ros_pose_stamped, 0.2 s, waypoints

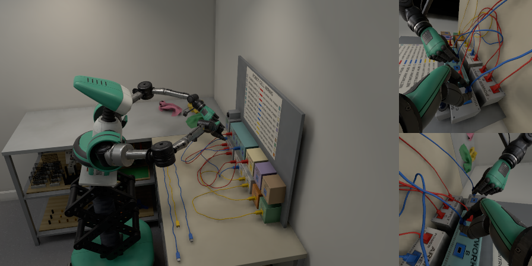R 682 -31 170, 70 -1 -71, 2 100 0, 3, tips 15 35 124, 16 60 126, 7 45 64, -10 42 57, -22 41 52. L 684 116 171, 71 -1 -71, 1 100 0, 4, tips 15 -33 125, 16 -58 126, 7 -45 64, -10 -43 57, -22 -42 52. Base. Camera 234 -1582 1091, 17 86 -48, 98 -20 -1
right_pose: {position: {x: 0.6820, y: -0.0308, z: 0.1704}, orientation: {x: 0.011, y: 0.925, z: -0.003, w: 0.380}}
right_gripper: {position: 0.0028}
right_thumb: {thumb_x: 0.0150, thumb_y: 0.0348, thumb_z: 0.1243}
right_index: {index_x: 0.0157, index_y: 0.0603, index_z: 0.1257}
right_middle: {middle_x: 0.0069, middle_y: 0.0449, middle_z: 0.0638}
right_ring: {ring_x: -0.0104, ring_y: 0.0423, ring_z: 0.0570}
right_little: {little_x: -0.0216, little_y: 0.0410, little_z: 0.0517}
left_pose: {position: {x: 0.6837, y: 0.1162, z: 0.1709}, orientation: {x: 0.003, y: 0.924, z: -0.002, w: 0.383}}
left_gripper: {position: 0.0037}
left_thumb: {thumb_x: 0.0152, thumb_y: -0.0329, thumb_z: 0.1246}
left_index: {index_x: 0.0159, index_y: -0.0582, index_z: 0.1259}
left_middle: {middle_x: 0.0065, middle_y: -0.0452, middle_z: 0.0638}
left_ring: {ring_x: -0.0103, ring_y: -0.0428, ring_z: 0.0573}
left_little: {little_x: -0.0215, little_y: -0.0417, little_z: 0.0517}
base: {forward: 0.0000, left: 0.0000, turn_left: 0.000}

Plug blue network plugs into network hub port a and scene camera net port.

right_pose: {position: {x: 0.6908, y: -0.0311, z: 0.1685}, orientation: {x: 0.011, y: 0.923, z: -0.003, w: 0.384}}
right_gripper: {position: 0.0000}
right_thumb: {thumb_x: 0.0152, thumb_y: 0.0449, thumb_z: 0.1213}
right_index: {index_x: 0.0174, index_y: 0.0485, index_z: 0.1217}
right_middle: {middle_x: 0.0069, middle_y: 0.0449, middle_z: 0.0628}
right_ring: {ring_x: -0.0104, ring_y: 0.0433, ring_z: 0.0560}
right_little: {little_x: -0.0216, little_y: 0.0420, little_z: 0.0512}
left_pose: {position: {x: 0.6933, y: 0.1155, z: 0.1684}, orientation: {x: 0.003, y: 0.922, z: -0.002, w: 0.387}}
left_gripper: {position: 0.0000}
left_thumb: {thumb_x: 0.0162, thumb_y: -0.0462, thumb_z: 0.1206}
left_index: {index_x: 0.0177, index_y: -0.0455, index_z: 0.1218}
left_middle: {middle_x: 0.0065, middle_y: -0.0450, middle_z: 0.0631}
left_ring: {ring_x: -0.0103, ring_y: -0.0428, ring_z: 0.0563}
left_little: {little_x: -0.0210, little_y: -0.0410, little_z: 0.0512}
